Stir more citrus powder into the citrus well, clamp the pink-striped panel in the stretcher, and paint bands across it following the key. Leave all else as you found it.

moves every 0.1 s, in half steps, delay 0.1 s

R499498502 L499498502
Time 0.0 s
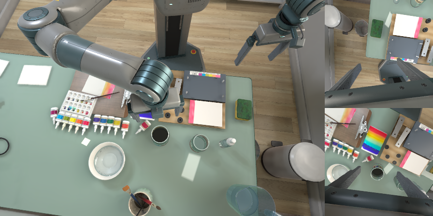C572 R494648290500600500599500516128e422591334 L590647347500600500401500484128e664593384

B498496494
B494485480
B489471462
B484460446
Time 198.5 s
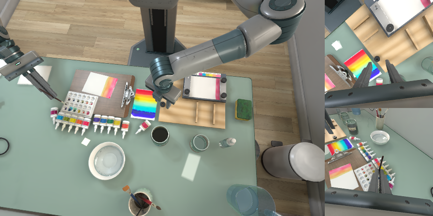C572 R387661314542573447422500438005e325609428 L499679314500600500582500443048e577590342

L499520517
L500538518
L500550513
L501556508
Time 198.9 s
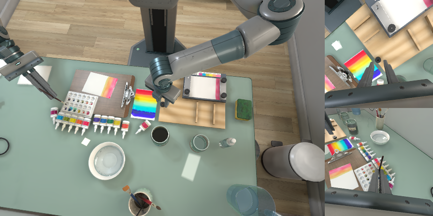C572 R387661314542573447422500438005e325609428 L499681315500600500582500443034e577592342

L502552504
L502538504
hold
hold
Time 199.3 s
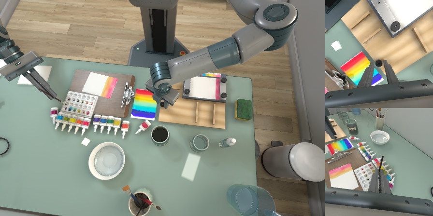C572 R387661314542573447422500438005e325609428 L498690316500600500582500443034e576597341

L502500501500500500486
hold
hold
hold
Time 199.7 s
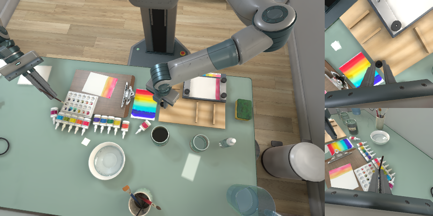C572 R387661314542573447422500438005e325609428 L498690316500600500582500443025e576597341

L502496501500500500494
L502478501
L505454504500498500500
L514430514500482500500e517454514
L528418529500458500500
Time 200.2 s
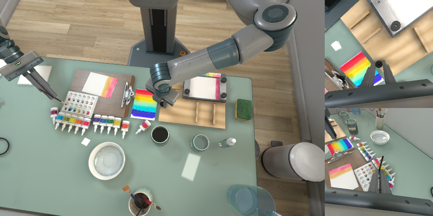C572 R387661314542573447422500438005e325609428 L499687316500600500582500443025e577594341

L551434552500424500500
L570458573500392500500
L584484587500370500500
L589496594500360500500e582470545
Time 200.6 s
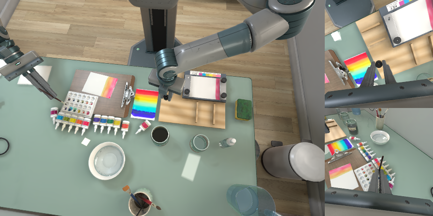C572 R387661314542573447422500438005e325609428 L504678322500600500595500470025e583588345

L589500596503356500500e583474547
L591500598503354500500e585476551
L587500595503358500500e582484552
L583502589503368500500e577490551
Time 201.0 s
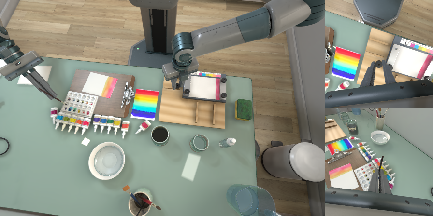C572 R387661314542573446422500438005e325609428 L519678337500600499587501550025e600582354

L568508572501394498500e561498540
L549512551501422498500e541502526
L529512531501452498500
hold
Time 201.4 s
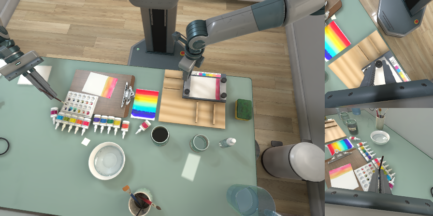C572 R387661314542573446422500438005e325609428 L528679348500600500548500588025e608582360

L506502508
hold
hold
hold
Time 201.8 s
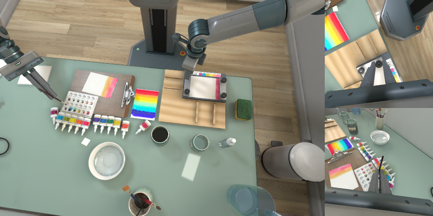C572 R387661314542573447422500438005e325609428 L530680349500600500541500591025e608582360

hold
L502500501
L503502503
hold
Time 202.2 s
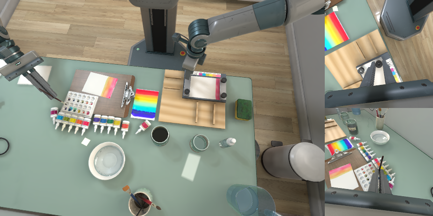C572 R387661314542573447422500438005e325609428 L530680349500600500542500591025e608582360

L502504504
L502506504
L500510503
L502512501
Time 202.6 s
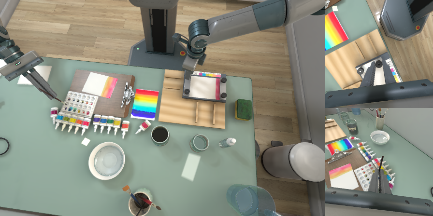C572 R387661314542573447422500438005e325609428 L530681349500600500542500591025e608583360

L502514501
L502514501
L502514501
L502510501
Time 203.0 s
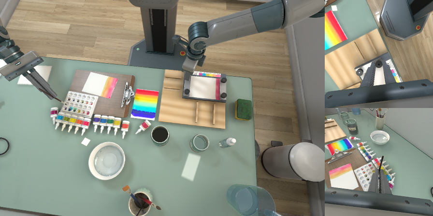C572 R387661314542573447422500438005e325609428 L530683349500600500542499591025e608584359

L502498501
hold
hold
hold
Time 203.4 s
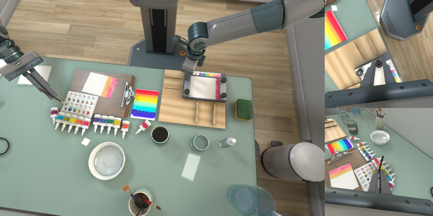C572 R387661314542573447422500438005e325609428 L530683349500600500542499591025e608584359

hold
hold
L502500501499548502500
L502500501499594502500e503508500
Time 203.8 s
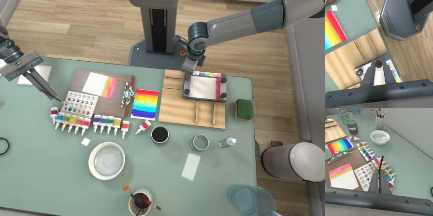C572 R387661314542573447422500438005e325609428 L530683349500600500542500591025e608584359

L502500501499636502500
L500500500500654500500e503508497
L500500500500662500500
L500500500500664500500e500504497
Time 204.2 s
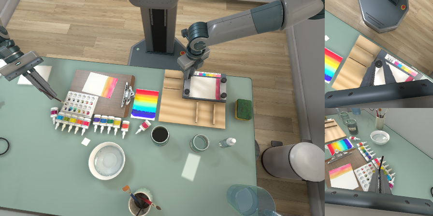C572 R387661314542573446422500438005e325609428 L530683349500600500588500547025e608586359

L500502500499664502500
L500502500500664500500
L500502500500664500500e500508497
L500502500500664500500
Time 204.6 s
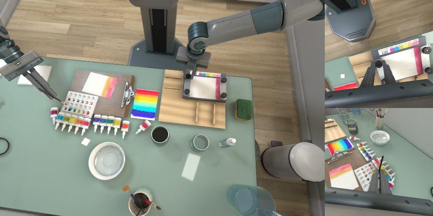C572 R387661314542573446422500438005e325609428 L530683349501600500589499455025e609587359

L500502500502664501500e501506498
L500502500502666501500
L502502501502666501500e503506500
L502502501500666500500
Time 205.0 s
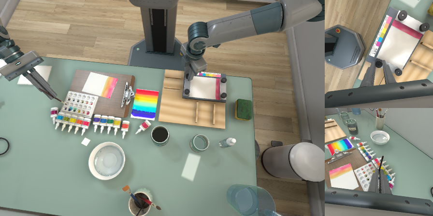C572 R387661314542573446422500438005e325609428 L530683349501600500535500406025e609587359

L502502501500664500500e501506498
L502502501500664500500
L502502501500664500500e501510498
L502502501500664500500
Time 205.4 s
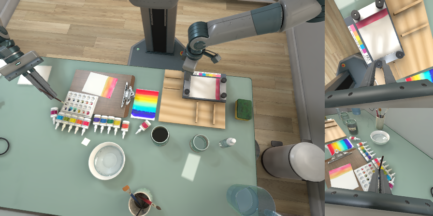C572 R387661314542573447422500438005e325609428 L530683349500600500452500412025e609588359

L502502501500664500500e498504499
L502502501500664500500
L502502501500666500500
L502502501500666500500e497508497
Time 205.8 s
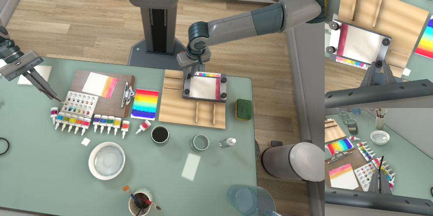C572 R387661314542573447422500438005e325609428 L530683349500600500401500489025e610589359

L502502501500666500500
L502502501500664500500e497504497
L502502501500658500500
L502502501500588500500
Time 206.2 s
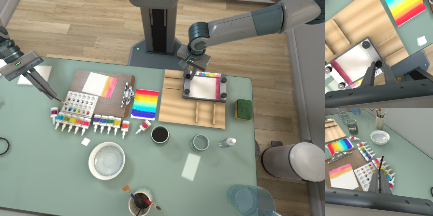C572 R387661314542573446422500438005e325609428 L530683349500600500426500568025e610590359

L502502501500496500510e497502497
L502502501500412500507e494496498
L502502501498364499500
L502500501498342499500
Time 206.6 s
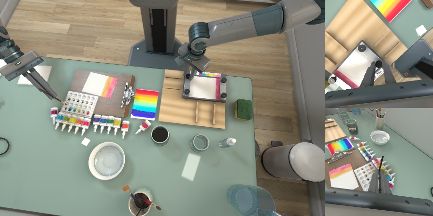C572 R387661314542573446422500438005e325609428 L530683349500600500417500555025e610590359

L502498501500336500500e496494499
L502496501500334500500
L502494501500336500500e496490499
L502496501500336500500
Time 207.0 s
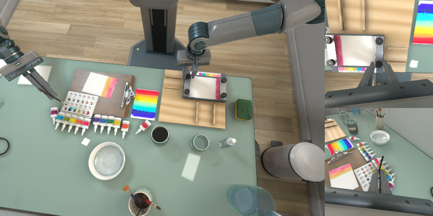C572 R387661314542573447422500438005e325609428 L530683349500600500401500484032e610589359

L502498501500334500500e496492499
L502498501500334500500
L502498501500334500500e496492499
L500498503499336502500
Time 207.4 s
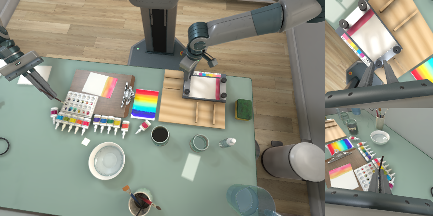C572 R387661314542573447422500438005e325609428 L530683349501600500456500410032e609588359

L500500503499336502500e497494500
L500500503499336502500
L502500501500336500500e496492499
L502498501500336500500
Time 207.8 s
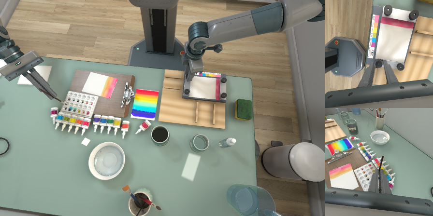C572 R387661314542573447422500438005e325609428 L530683350500600500539500408032e609587359

L502498501500336500500e496492499
L502498501500334500500
L502498501500334500500e496492499
L502498501500334500500
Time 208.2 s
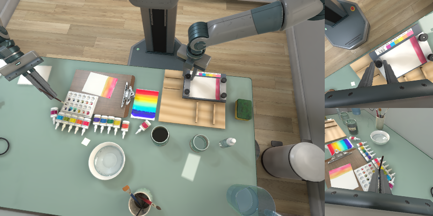C572 R387661314542573447422500438005e325609428 L530683349500600500591500459032e609586359

L502498501500336500500e493490499
L502500501500336500500
L502500501500336500500
L500500503500336500500e494494498
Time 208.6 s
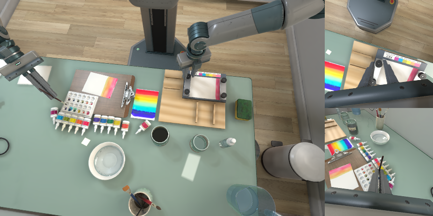C572 R387661314542573447422500438005e325609428 L530683349500600500591500542032e609585359

L500498503500364500500
L500498503500410500500
L502498501
hold
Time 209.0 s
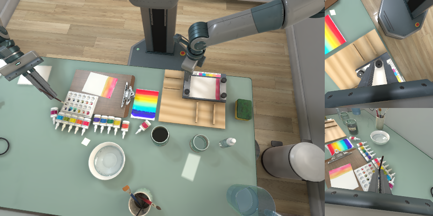C572 R387661314542573447422500438005e325609428 L530683350500600500544500590032e608584359

hold
hold
L502498501500508500488
L502500501500548500500
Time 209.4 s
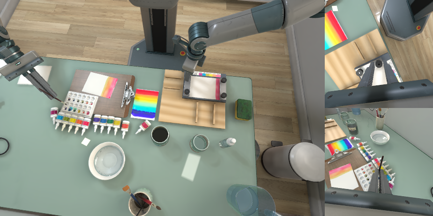C572 R387661314542573447422500438005e325609428 L530683349500600500541500591031e608584359

L502500501500594500500e497504497
L502500501500632500500
L502500501500652500495e497502497
L502500501500660500500
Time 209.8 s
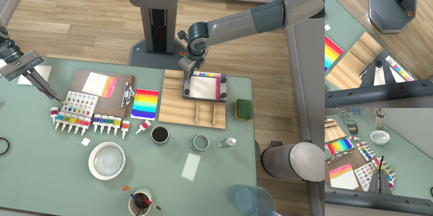C572 R387661314542573447422500438005e325609428 L530683349500600500583500556024e608585359

L502500501500664500500
L502500501499664502500e501510498
L502500501499666502500
L502500501499664502500
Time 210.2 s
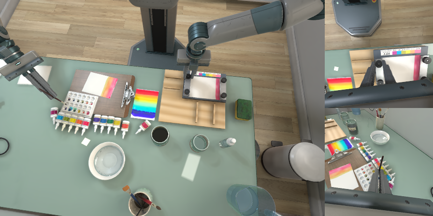C572 R387661314542573446422500438005e325609428 L530683349500600500597500475024e609586359

L502500501500666500500e501508498
L502500501500664500500
L502500501500664500500e498504499
L502500501500664500500
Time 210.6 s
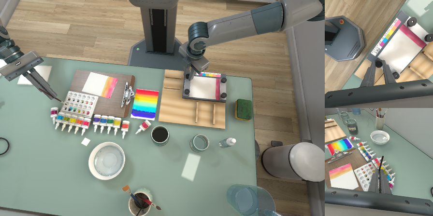C572 R387661314542573447422500438005e325609428 L530683349500600500554500416024e609587359

L502500501500664500500e501502498
L502500501500666500500
L502500501500666500500
L502500501500666500500e500508497
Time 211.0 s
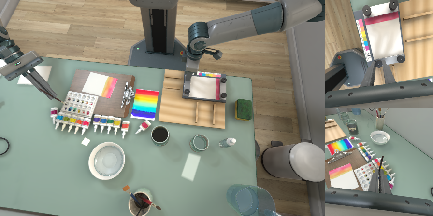C572 R387661314542573446422500438005e325609428 L530683349500600500461500408024e609588359

L502500501500664500500
L502500501500664500500e497506497
L502500501500664500500
L502500501500664500500e498504499
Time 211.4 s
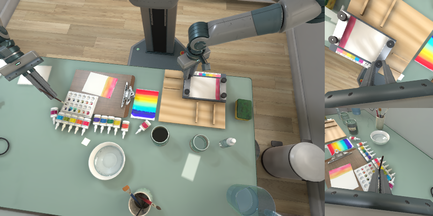C572 R387661314542573447422500438005e325609428 L530683349500600500409500458024e610589359

L502498501500664500500
L502498501500666500500e497502497
L502498501500666500500
L502498501500660500500e497504497
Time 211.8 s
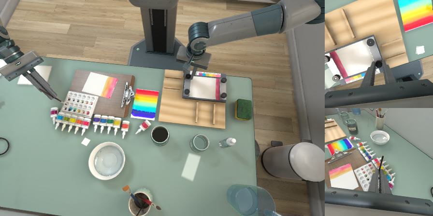C572 R387661314542573447422500438005e325609428 L530683349500600500409500541024e610590359

L502498501500588500500
L502498501500496500510
L502498501500412500508e496494499
L502500501500364500500
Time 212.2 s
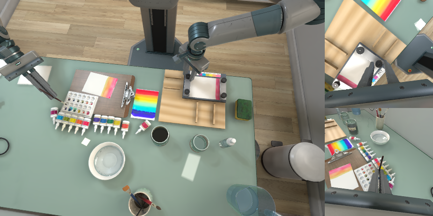C572 R387661314542573447422500438005e325609428 L530683349500600500428500569033e610590359

L502500501500344500500
L502500501500338500500e496494499
L502498501500336500500
L502498501500336500500
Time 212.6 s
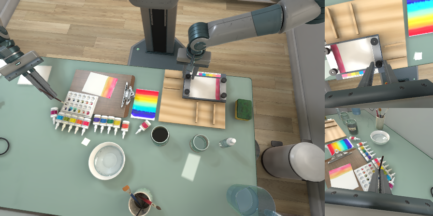C572 R387661314542573447422500438005e325609428 L530683349500600500400500505032e610590359

L500498503500336500500e496496499
L500498503500336500500
L502498501500336500500e496492499
L502498501500334500500
